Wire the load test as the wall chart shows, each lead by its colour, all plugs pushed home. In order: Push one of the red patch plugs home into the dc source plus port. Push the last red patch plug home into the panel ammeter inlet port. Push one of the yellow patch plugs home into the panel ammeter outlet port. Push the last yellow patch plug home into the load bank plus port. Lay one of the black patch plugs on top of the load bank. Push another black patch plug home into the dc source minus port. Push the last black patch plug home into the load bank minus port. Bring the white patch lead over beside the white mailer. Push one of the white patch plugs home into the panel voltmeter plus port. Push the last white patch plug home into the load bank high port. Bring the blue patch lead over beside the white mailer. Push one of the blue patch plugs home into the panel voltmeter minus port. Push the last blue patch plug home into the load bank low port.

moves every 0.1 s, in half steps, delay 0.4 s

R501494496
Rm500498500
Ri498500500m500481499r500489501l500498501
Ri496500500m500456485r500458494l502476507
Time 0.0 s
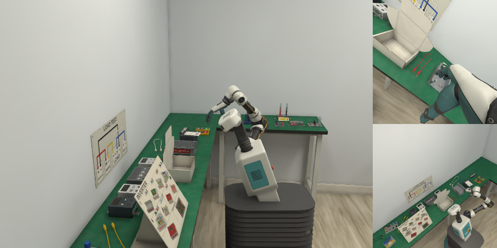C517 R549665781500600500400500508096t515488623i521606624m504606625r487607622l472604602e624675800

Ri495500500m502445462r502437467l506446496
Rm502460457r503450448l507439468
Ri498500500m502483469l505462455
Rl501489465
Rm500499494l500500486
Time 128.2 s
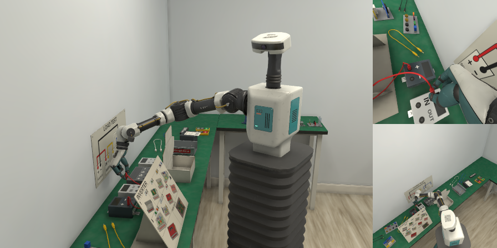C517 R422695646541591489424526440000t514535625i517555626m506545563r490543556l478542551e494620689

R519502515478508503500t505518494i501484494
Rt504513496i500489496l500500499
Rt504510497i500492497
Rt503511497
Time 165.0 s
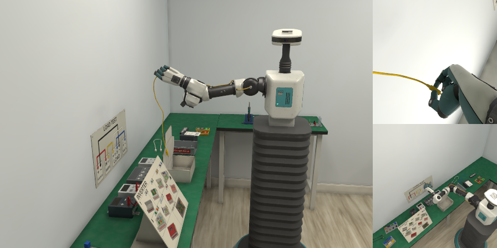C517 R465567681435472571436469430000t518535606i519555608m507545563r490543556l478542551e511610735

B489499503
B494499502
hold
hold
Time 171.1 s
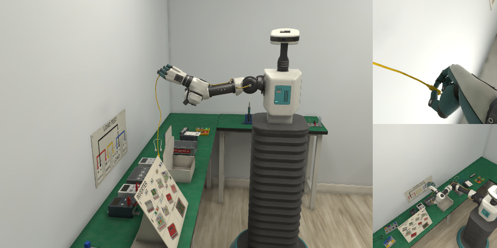C517 R467567689433472569438469428000t518535606i519555608m507545563r490543556l478542551e512610746

hold
hold
R502502497498500499500e497496500
R497514498495500496500e498486506
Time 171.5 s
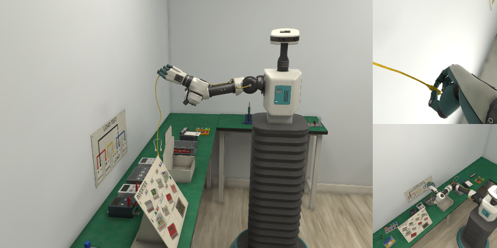C517 R467567689433472569438469428000t518535606i519555608m507545563r490543556l478542551e512610746

R494528498492500494500e497474510
R491540498488500493500
R493546500486502492500
R494548501485504493500
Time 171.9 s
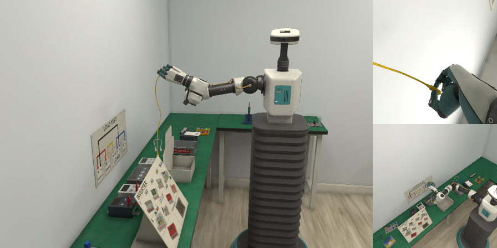C517 R467567689433473569438469428000t518535606i519555608m507545563r490543556l478542551e512609747

R499546502485506496500
R502540501487506497500
R503530500490506497500
R504518501493504500500
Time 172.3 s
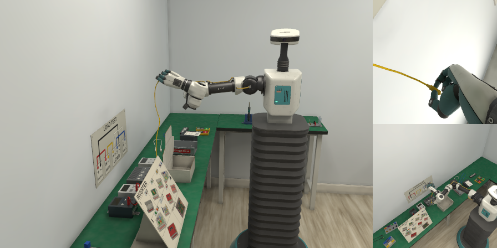C517 R465576689432481571436467430000t518535606i519555608m507545563r490543556l478542551e512603749

R504508501496502499500
hold
hold
hold
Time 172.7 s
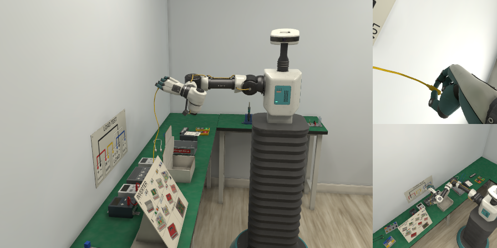C517 R464585690435489575433462436000t518535606i519555608m507545563r490543556l478542551e511592747

hold
hold
hold
hold
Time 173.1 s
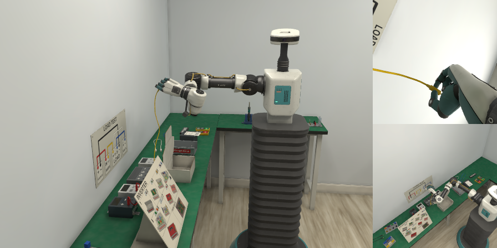C517 R465587690436490576432461438000t517535606i519555608m507545563r490543556l478542551e511591747

hold
R503500502489498504500
R502504507478498506500
R503504510472498506500
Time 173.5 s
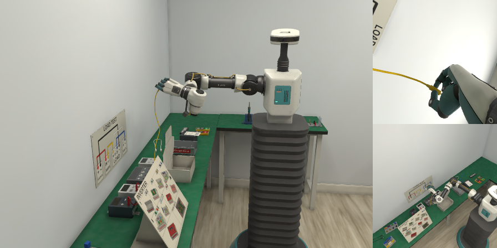C517 R465587690436490576432461438000t517535606i519555608m507545563r490543556l478542551e511591747

R501504511471498505500
R504504511471496505500
R506502512470498502500
R506502512472498501500
